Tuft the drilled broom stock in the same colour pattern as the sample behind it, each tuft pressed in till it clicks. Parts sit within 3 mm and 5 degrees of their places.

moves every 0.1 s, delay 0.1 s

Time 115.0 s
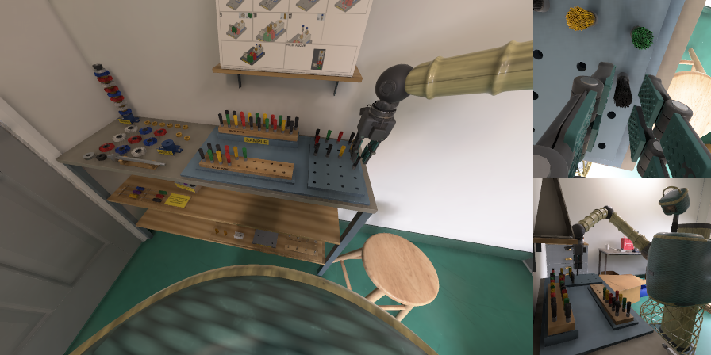C547 R580603370500600500598500480024e643500278

R500507500e501503503
R499502500e500501501
Re500501500
hold
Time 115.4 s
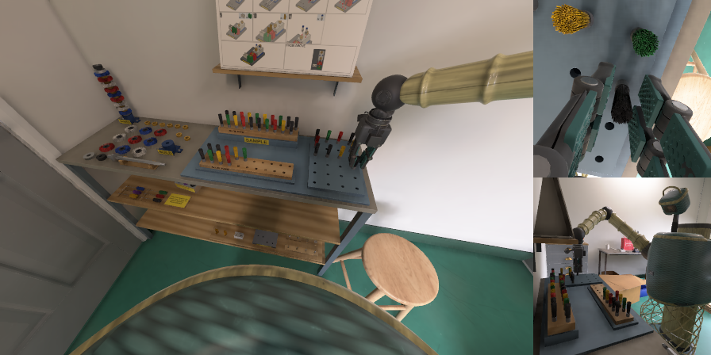C547 R580608370500600500598500480024e644502280

R500499500500500500476
hold
hold
hold
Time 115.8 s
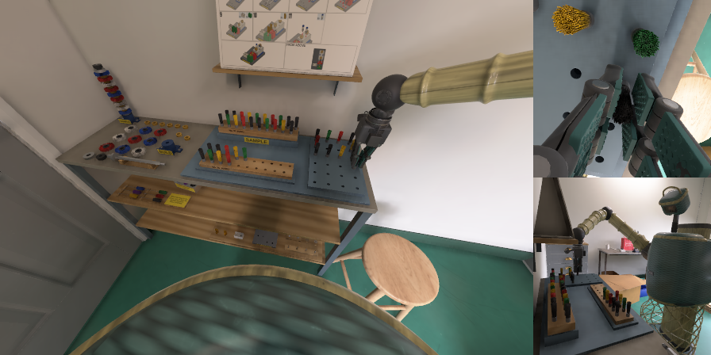C547 R580607370500600500598500480009e644502280

hold
hold
R500491499
R498482499
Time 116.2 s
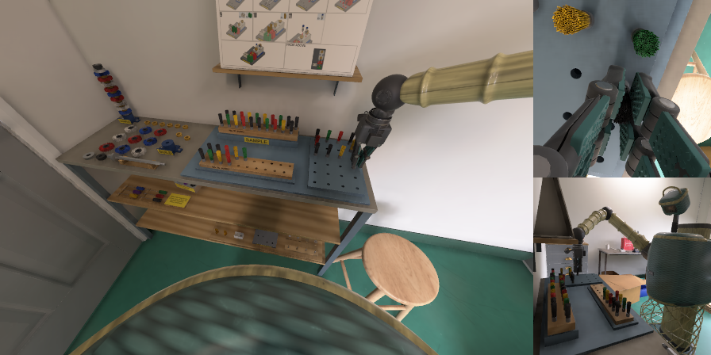C547 R580607370500600500598500480008e644502280

R487474500e493489497
R474473501e486486504
R461480501e478485512
R452488500e473486518
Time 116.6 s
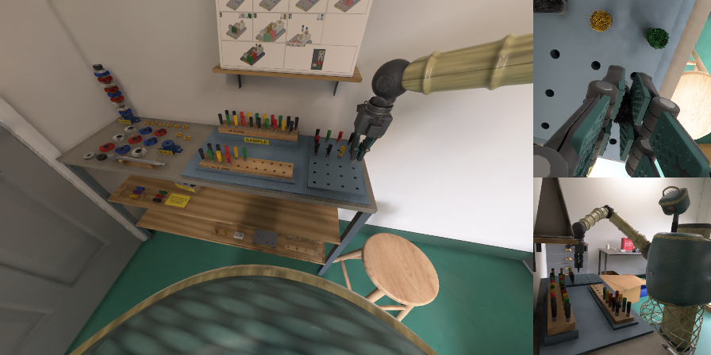C547 R574598370500600500598500480008e640497279

R448495500e470487521
R447497500e469488522
R448497500e468490522
R449497500e468491521
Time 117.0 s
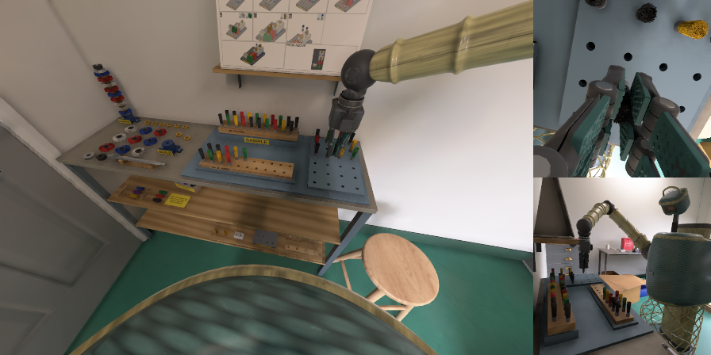C547 R553594370500600500598500480008e627491287

R448498500e467492521
R447498500e465493521
R448498500e464494520
R449498500e463495519
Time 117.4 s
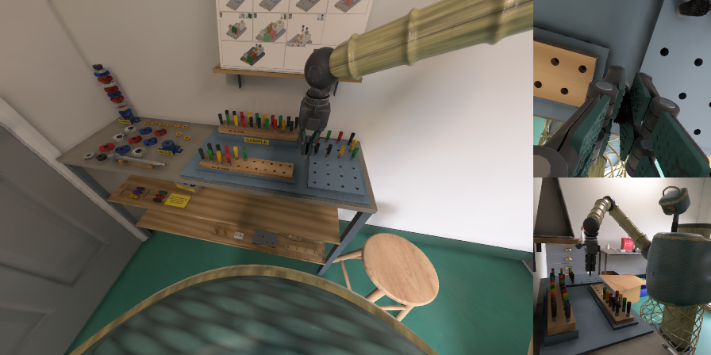C547 R527593370500600500598500480008e608486298

R449497501e463496518
R447497500e461497517
R448498500e460497516
R448498500e460499515
